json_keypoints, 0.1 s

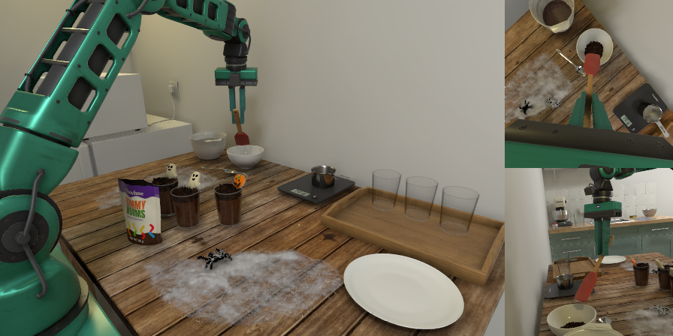R 940 197 226, 10 13 -99, 66 -75 -3, 16. Camera 244 -617 427, 64 69 -33, 73 -69 -3
{"arm": {"points": [928.1, 181.4, 344.0, 928.6, 210.4, 226.2, 952.1, 183.7, 225.1]}}

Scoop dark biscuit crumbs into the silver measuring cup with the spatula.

{"arm": {"points": [932.9, 203.8, 326.3, 939.4, 223.0, 207.6, 952.0, 207.3, 207.4]}}
